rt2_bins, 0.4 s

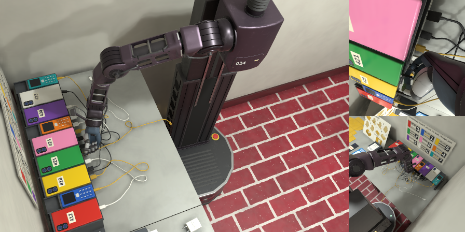R 164 -606 99, 92 -39 -5, -5 1 -100, 0, tips 12 34 90, 15 48 92, 6 37 53, -9 36 47, -18 35 43. Base. Camera 826 -643 1450, -47 27 -84, 31 94 12

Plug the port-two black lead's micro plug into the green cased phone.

0 128 126 129 132 129 128 254 128 129 128 129 127 127 128 128 128 128 128 128 128 128 128 128 128 128
